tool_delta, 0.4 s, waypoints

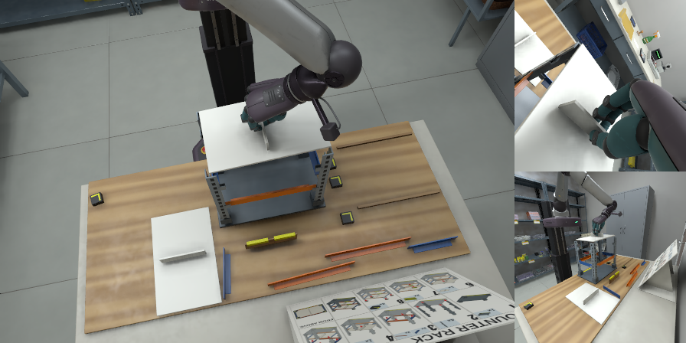R -25 663 473, -12 94 32, -97 -5 -22, 0, tips 14 40 124, 23 55 125, 6 55 125, -10 43 56, -22 42 51. Base. Camera 992, -5 88 47, 100 5 0

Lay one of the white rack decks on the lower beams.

R500501501498500503499t501514494i499493497m500492496r500500500l500500500
